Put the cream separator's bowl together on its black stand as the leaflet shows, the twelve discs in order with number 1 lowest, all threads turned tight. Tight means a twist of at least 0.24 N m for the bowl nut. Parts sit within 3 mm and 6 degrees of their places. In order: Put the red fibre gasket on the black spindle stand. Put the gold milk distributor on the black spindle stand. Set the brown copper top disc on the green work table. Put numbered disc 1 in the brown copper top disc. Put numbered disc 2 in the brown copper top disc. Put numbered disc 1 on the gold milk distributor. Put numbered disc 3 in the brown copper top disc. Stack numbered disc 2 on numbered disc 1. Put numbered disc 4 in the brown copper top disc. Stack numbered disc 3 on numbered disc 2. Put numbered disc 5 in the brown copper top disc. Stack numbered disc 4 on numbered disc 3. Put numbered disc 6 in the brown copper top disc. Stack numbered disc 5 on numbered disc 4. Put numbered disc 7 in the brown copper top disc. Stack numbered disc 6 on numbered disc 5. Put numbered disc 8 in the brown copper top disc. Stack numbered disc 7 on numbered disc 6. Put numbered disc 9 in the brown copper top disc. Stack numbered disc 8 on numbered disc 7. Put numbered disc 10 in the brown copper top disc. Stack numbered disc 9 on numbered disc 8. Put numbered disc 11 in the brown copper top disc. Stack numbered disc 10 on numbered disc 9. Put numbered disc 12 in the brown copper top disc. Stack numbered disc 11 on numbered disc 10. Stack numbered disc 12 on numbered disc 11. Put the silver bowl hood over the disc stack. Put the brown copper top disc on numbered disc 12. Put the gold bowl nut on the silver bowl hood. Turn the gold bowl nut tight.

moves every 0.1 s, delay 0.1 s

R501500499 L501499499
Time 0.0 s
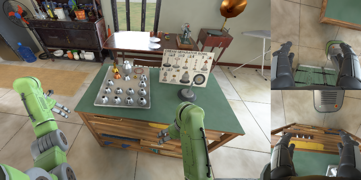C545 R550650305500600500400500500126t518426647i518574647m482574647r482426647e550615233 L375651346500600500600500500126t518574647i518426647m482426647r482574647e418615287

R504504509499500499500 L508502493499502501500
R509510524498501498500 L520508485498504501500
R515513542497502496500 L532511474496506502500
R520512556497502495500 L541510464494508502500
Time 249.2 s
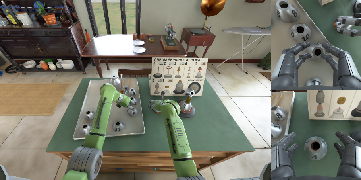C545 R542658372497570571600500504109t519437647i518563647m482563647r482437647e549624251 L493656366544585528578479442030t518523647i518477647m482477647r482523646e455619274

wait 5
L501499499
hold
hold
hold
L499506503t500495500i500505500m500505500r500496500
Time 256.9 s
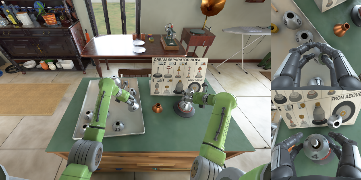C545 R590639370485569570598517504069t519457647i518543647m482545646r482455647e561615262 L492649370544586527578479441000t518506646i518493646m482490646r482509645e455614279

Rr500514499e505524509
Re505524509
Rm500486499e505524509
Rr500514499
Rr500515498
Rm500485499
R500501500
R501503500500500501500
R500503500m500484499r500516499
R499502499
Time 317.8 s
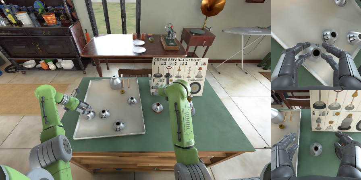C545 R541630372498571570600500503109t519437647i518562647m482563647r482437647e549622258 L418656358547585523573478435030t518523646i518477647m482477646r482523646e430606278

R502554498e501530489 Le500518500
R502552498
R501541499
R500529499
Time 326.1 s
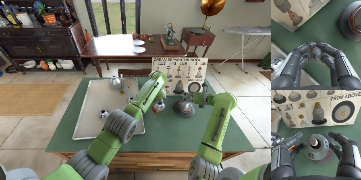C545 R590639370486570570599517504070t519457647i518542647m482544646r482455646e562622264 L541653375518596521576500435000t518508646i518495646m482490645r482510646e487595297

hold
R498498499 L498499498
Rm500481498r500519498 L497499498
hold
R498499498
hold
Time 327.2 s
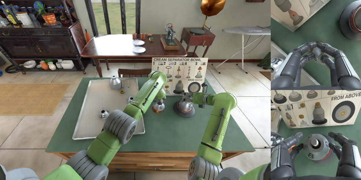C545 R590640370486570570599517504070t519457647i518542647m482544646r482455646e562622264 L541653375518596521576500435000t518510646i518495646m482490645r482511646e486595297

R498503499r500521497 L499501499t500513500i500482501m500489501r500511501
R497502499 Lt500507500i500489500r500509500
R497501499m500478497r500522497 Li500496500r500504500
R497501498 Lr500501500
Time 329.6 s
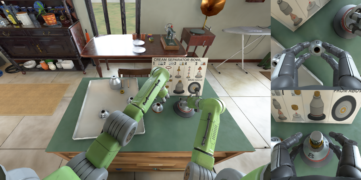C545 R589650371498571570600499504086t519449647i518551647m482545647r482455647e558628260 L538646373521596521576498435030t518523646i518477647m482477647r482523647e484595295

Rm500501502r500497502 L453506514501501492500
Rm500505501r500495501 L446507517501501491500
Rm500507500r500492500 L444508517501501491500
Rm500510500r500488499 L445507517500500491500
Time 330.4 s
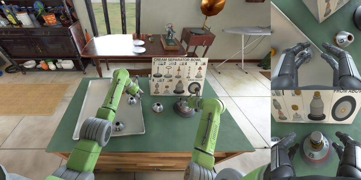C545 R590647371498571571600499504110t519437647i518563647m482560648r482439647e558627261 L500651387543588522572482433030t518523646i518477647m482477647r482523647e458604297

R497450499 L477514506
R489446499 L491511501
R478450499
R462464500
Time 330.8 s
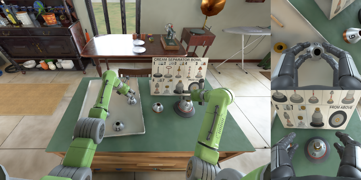C545 R585626370498571571600499504110t519437647i518563647m482563647r482437647e559619265 L492655389547586522571479433030t518523646i518477647m482477647r482523647e455606298

R449478500 L500499499500500500500
R441489500 L499499499
R440493501 L499499499
R440496501
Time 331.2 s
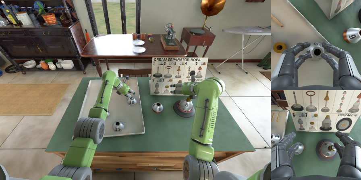C545 R566619371498571571600499503110t519437647i518563647m482563647r482437647e553618264 L492655389547586522571479433030t518523646i518477647m482477647r482523647e456606298

R442501501
R452516500
R465534500
R480549499501499501500
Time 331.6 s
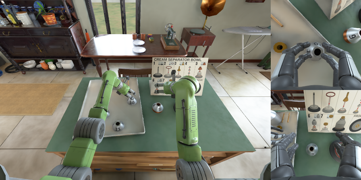C545 R545623372498571570600499503110t519437647i518563647m482563647r482437647e548620261 L492655389547586522571479433030t518523646i518477647m482477647r482523647e456606298

R493556499
R500558498
R501556499
R501545499
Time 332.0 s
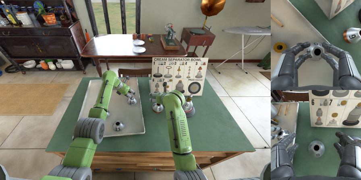C545 R541646372497571571600500504110t519437647i518563647m482563647r482437647e548628254 L492655389547586522571479433030t518523646i518477647m482477647r482523647e456606298

R500532499
R500516498
R500506498
Re499507504
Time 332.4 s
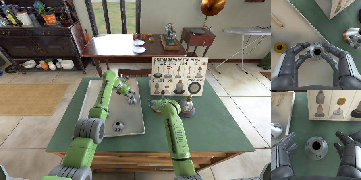C545 R541658372497570571600500504110t519437647i518563647m482563647r482437647e549630252 L492655389547586522571479433030t518523646i518477647m482477647r482523647e456606298

hold
hold
Re499503504
hold
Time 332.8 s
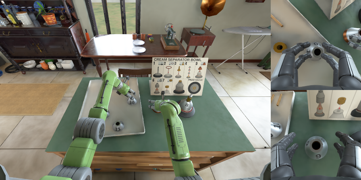C545 R542658372497570571600500504110t519437647i518563647m482563647r482437647e549631252 L492655389547586522571479433030t518523646i518477647m482477647r482523647e456606298

hold
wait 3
R501500499 L501499499
hold
hold
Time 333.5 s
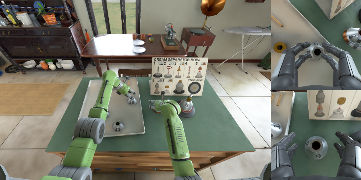C545 R542658372497570571600500504110t519437647i518563647m482563647r482437647e549632252 L492655389547586522571479433030t518523646i518477647m482477647r482523647e456606298

hold
R500504499t500506500i500496500m500496500r500505500 L500505503t500496500i500506500m500505500r500495500
R501509498i500491500m500490500r500510500 L499511508
R501512498i500491500r500505500 L498516511t500496500i500506500m500505500r500495500
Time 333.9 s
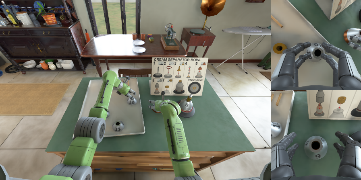C545 R542660372497570571600500504102t519441647i518559647m482558647r482442647e549632252 L493658391547586522571478433023t518520646i518481647m482480647r482520647e456606300

R501511498i500496500m500496500r500505500 L497515512t500496500i500506500m500505500r500495500
R500507498t500501500i500497500m500498500r500503500 L497509507t500496500i500506500m500505500r500495500
Rt500502500 L498502502t500496500i500506500m500505500r500495500
Rt500504500 Lt500496500i500506499m500505500r500495500
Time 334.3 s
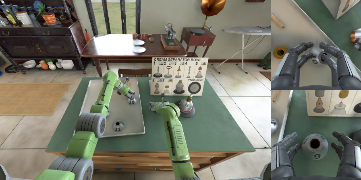C545 R542663371497570571600500504094t519443647i518553647m482553647r482447647e549633251 L492662394547586522571478433012t518516646i518487647m482485647r482515647e456605303

Rt500501500m500498500r500502500 Lt500496501i500506500m500501500r500494500
Rt500502500i500497500m500496500r500505500 Lt500496501i500506500m500500499r500494500
Rt500500499i500500499m500499500r500501500 Lt500495500i500505500r500499499
Rt500503500i500497500m500497500r500503500 Lt500494499r500501499
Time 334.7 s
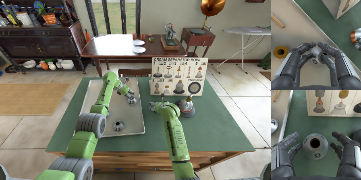C545 R542663372497570571600500504089t519446647i518551647m482551647r482450647e549633251 L492662395547586522571479433000t518510647i518494647m482485647r482511647e456606303

Rt500502500i500501500m500502500r500498500 Lt500494499
Rt500501500 Lt500497499i500505498m500504499r500493498
Lt500498498i500506497m500505499r500492498
R500499499
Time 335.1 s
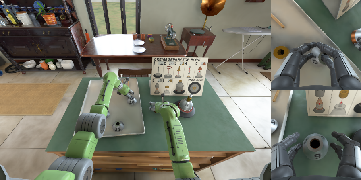C545 R542663371497570571600500504088t519448647i518552647m482552647r482449647e549633251 L492662395547586522571479433000t518508647i518495647m482487646r482509646e456606303

Rr500499500 Lt500497499i500506498m500504499r500494499
Lt500496499i500506498
hold
hold
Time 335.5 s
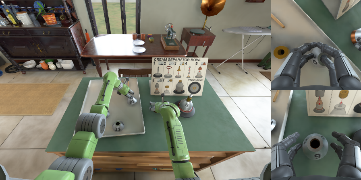C545 R542663372497570571600500504088t519448647i518552647m482552647r482448647e549633251 L492662395547586522571479433000t518508647i518496647m482488646r482506646e456606303

R499499499t500502500i500499500m500499500r500501500
R498499499t500505500i500496500m500494500r500505500
Rt500505500m500491500
R499499499i500495500m500496500r500505500 Lt500497499i500505498
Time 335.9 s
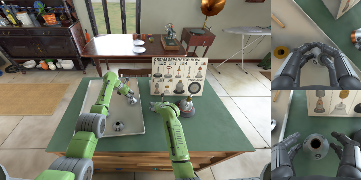C545 R542663372497570571600500504082t519452647i518549647m482548647r482451647e549633251 L492662395547586522571479433000t518508647i518496647m482488646r482506646e456606303

Rt500502500i500495500m500496500r500505500
Ri500495500m500497500r500505500 L500498499
Rt500502500m500500499r500500499 L500493499t500497498
Rt500503500m500501500r500499500 L500486499
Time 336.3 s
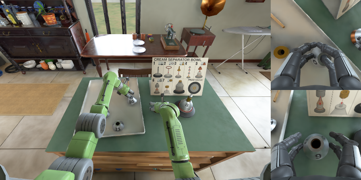C545 R542663371497570571600500504074t519454647i518544647m482546646r482453646e549633251 L492660395547586522571479433000t518508647i518496647m482488646r482506646e456605303

Rt500499500m500499500r500501500 L500477499m500504499
R500499499t500501500i500497500m500496500r500505500 L500471499
Rt500502500i500496500m500494500r500506500 L500474499m500503499
Rt500502500m500495500 L500481498
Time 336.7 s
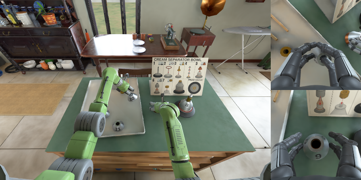C545 R542663372497570571600500504070t519455647i518542647m482546647r482454646e549633251 L492651395547586523571479433000t518508646i518496647m482489646r482506646e456601303

L500490498
hold
Rt500501500i500503500m500497500r500503500
Rm500496500r500504500 L500499499
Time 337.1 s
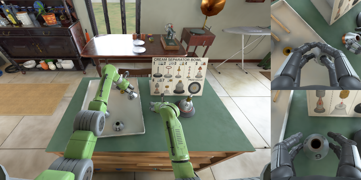C545 R542663372497570571600500504068t519456647i518540647m482546647r482454646e549633251 L492649394547586522571479433000t518508646i518496647m482489646r482506646e456600303

R500497499 Li500504498
R500490499m500495500r500505500
R500479499 L501499498
R500466499m500494500r500506501 L509499495500500502500t500497499
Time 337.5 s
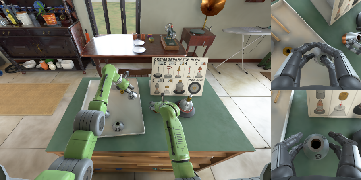C545 R542659372497570571600500504070t519457647i518543647m482546647r482454646e549632252 L492649394547586522571479433000t518508646i518496647m482489646r482506646e456600303

R499456499 L520498491500500504500
R500448499m500493500r500507500 L535496486500499506500
R501445499 L546495481500499508500
R506445499m500492500r500508500e499485521 L553496479499499509500
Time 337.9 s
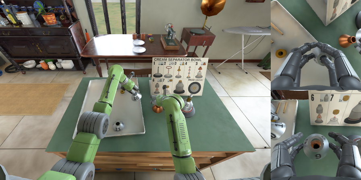C545 R542639371497570571600500504070t519457647i518543647m482546647r482455647e548626256 L504648390540589523573484434000t518509646i518496647m482489646r482506646e463600300

R513448499 L554496478499500509500
R526458499499500502500m500491500r500508499 L554495479499500509500t500498499
R539469498499501505500 L554495479499499509500e535491498
R549483498499500506500m500490500r500509499 L550495480499499509500
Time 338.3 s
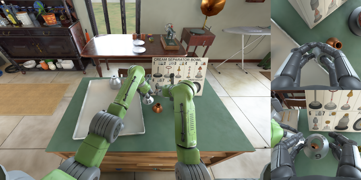C545 R552622371495571571600503504070t519457647i518543647m482545647r482455647e551620263 L526647381527594521575493434000t518509646i518496646m482489646r482506646e477597298

R554492498500500506500 L544497482500500508500
R555498497500500506500r500510499 L532503486500500506500
R554500497500500506500m500489499 L520510491500500503500
R553500498500500506500 L508514495500500501500
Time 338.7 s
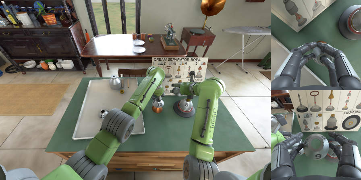C545 R573620371488570570599512504070t519457647i518543647m482545647r482455646e557617265 L540648376518596521576500435000t518509646i518496646m482489646r482506646e486594298

R548504498500501505500m500488499r500511500 L501515498
R534517498500501503500 L498511499
R518531498m500488499
R506533498r500512499
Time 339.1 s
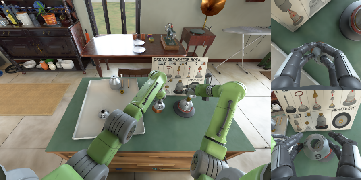C545 R589627370485570570598518504070t519457647i518543647m482545647r482455647e563618266 L541653375518596521576500435000t518509646i518496646m482489646r482506646e486596297

R501529497r500513499
R500523498m500487499
R500519498r500514499
R500510499 Li500503498
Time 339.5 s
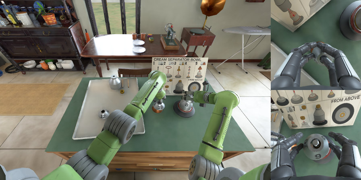C545 R590638370485569570598517504070t519457647i518543647m482545647r482455647e562622264 L541653375518596521576500435000t518509646i518496646m482489646r482506646e487596297

R499503499
Rm500486499r500515499
hold
Rr500516499
Rm500485499
hold
Rm500485498r500517498
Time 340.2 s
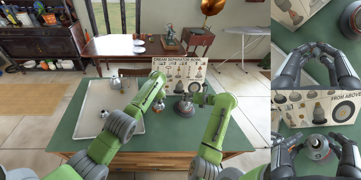C545 R590639370485569570598517504070t519457647i518543647m482545646r482456646e562622263 L541653375518596521576500435000t518509646i518496646m482489646r482506646e486596297

hold
Rm500484498
R498499499r500517498
L498499498
Rm500483498r500518498
hold
Rm500482498
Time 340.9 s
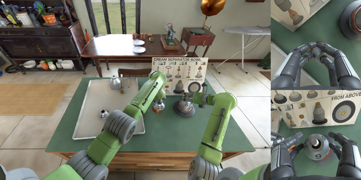C545 R589639370485569570598517504070t519457647i518543647m482545646r482456646e562622263 L540653375518596521576500435000t518509646i518496646m482489646r482506646e486596297

hold
R499499499m500481498 Lt500499499i500502499m500501499r500499499
R499501500r500519498 L499500499t500506500i500493500m500496500r500507500
R499503500499500501500 Lt500514500i500483501m500490501r500514501
R499503500m500480498 L499501499t500515500i500481501m500489501r500516501
R499502499500500500500 Lt500509500r500514500
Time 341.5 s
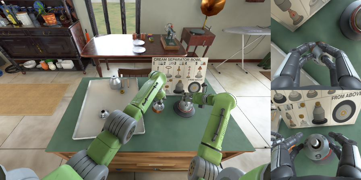C545 R589640370485570570598518503070t519457647i518543647m482545646r482456646e562622264 L540653375518596521576500435022t518521646i518482647m482481646r482517647e486596297

R497502499r500520498 Lr500508500
R496502499m500479498 Li500498500m500498500r500502500
R497501499
R498501498 L500495496
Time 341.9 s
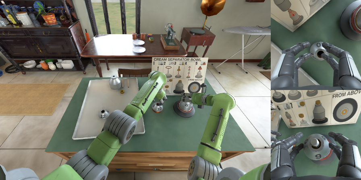C545 R589641370485570570598518504070t519457647i518543647m482545646r482456646e561623263 L540653375518596521576500435032t518524646i518476647m482477647r482524647e486596297

R499503498m500478498r500521498 L502487492t500499500i500501500
R499505499500500497500 L503480490
R500507499500500493500 L502477491
R500510499501500489500m500477498 L501482494
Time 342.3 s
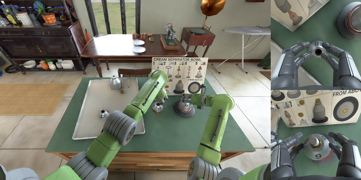C545 R589643370487570570599515504070t519457647i518543647m482545647r482456647e560624263 L542648373518596521576500435030t518523646i518477647m482477647r482523647e486594295

R500513499501500488500 L500490497
R499512499501500490500r500522498
R500506499m500477497
Rr500523497
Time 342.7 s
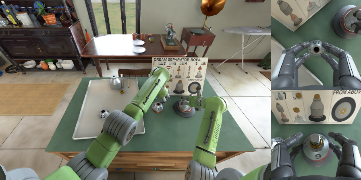C545 R590648370497571571600501504070t519457647i518543647m482544647r482455647e558627260 L542645372518596521576500435030t518523646i518477647m482477647r482523647e487593295

Rm500477497
hold
Rm500476497
Rr500524497
Rt500494500i500506500m500482498r500518498 L497495498
Rt500488500i500512500m500489500r500511500 L495487497
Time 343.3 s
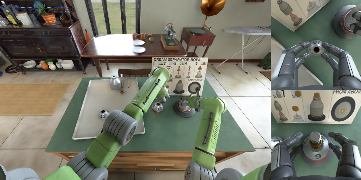C545 R590648370497571571600501504072t519456647i518544647m482544647r482455647e558627260 L542644372518596521576500435030t518523646i518477647m482477647r482523647e487593295

Rt500484500i500517500m500497502r500503502 L486486492500502499500
Rt500486500i500515500m500503503r500497503 L472492486499505497500
Rt500491500m500506502r500494502 L460501480499508495500
Rm500509501r500492501 L453505477499510494500
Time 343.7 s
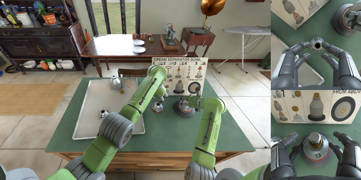C545 R590648370497571571600501504106t519439647i518561647m482547649r482453649e558627260 L534641368522596520573498431030t518523646i518477647m482477647r482523647e478596290

Rm500513498r500488498 L450508475498510494500
Rm500512497r500489497 L450509476498510494500
R500494499r500492498 L450509476498510494500
R500484499r500495499 L450509476498510494500
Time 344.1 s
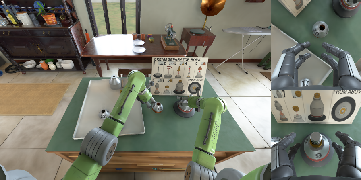C545 R590648370497571571600501504110t519437647i518563647m482560648r482440647e559627261 L515644359533593515562491422030t518523646i518477647m482477647r482523647e464604278

R499469499 L450509475498510494500
R498455499 L451509475498510494500
R491447500 L450510475498510494500
R479448500 L450510476498510494500
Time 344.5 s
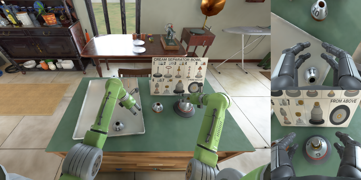C545 R590634371497570571600501504110t519437647i518563647m482562647r482437647e560621264 L496647349542590509550485415030t518523646i518477647m482477647r482523647e454607268

R465460500 L451510476498510494500
R452476500 L454509478498510494500
R444487501 L463511482498509496500
R441492501 L477514488499505498500
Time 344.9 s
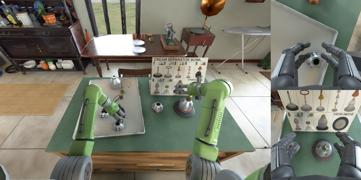C545 R574620371497571571600501503110t519437647i518563647m482562647r482437647e555617264 L477651340551586501536480409030t518523646i518477647m482477647r482523647e449609263

R441495501500500499500 L489513493
R442499501 L496507497
R449510500
R460529500
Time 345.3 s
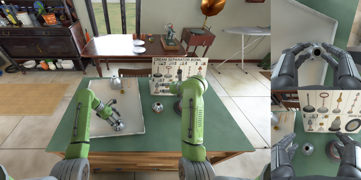C545 R550619372498571571600499503110t519437647i518563647m482562647r482437647e549617263 L473655338552586499533479408030t518523646i518477647m482477647r482523647e448611263

R475545500
R489553499
R498557498
R501557498
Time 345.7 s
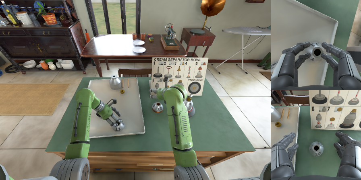C545 R541638372498571570600499503110t519437647i518563647m482562647r482437647e548625257 L473655338552586499533479408030t518523646i518477647m482477647r482523647e449611263

R501549499
R501537499 L500500499
R501522499
R500510498
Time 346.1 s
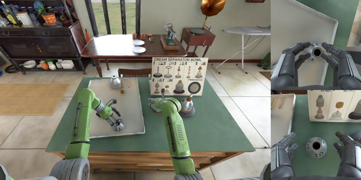C545 R541656372498571571600500503110t519437647i518563647m482562647r482437647e548629253 L473655338552586499534479408030t518523646i518477647m482477647r482523647e448611263

hold
hold
hold
hold
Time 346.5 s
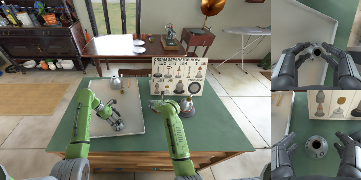C545 R541658372498571571600500503110t519437647i518563647m482562647r482437647e549629253 L473655338552586499534479408030t518523646i518477647m482477647r482523647e448611263

hold
hold
R501500500 L501500499
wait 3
R501504499t500507500i500496500m500495500r500504500 L502505503t500496500i500506500m500505500r500495500
R501509499i500490500m500490500r500510500 L503511507
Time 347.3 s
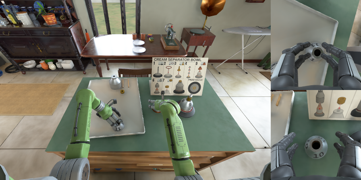C545 R542658373498571571600500503108t519438647i518562647m482561647r482438647e549630253 L473656339552586499534479408028t518522646i518478647m482478647r482522647e448611263

R502513500m500495500 L503515511t500496501i500506500m500505500r500495500
R501511500i500496500m500495500r500504500 L502514512t500496501i500506500m500505500r500495500
R501506499i500498500m500497500r500503500 L501509508t500495500i500506500m500505500r500495500
Rt500501500 Lt500494500i500506500m500505500r500495500
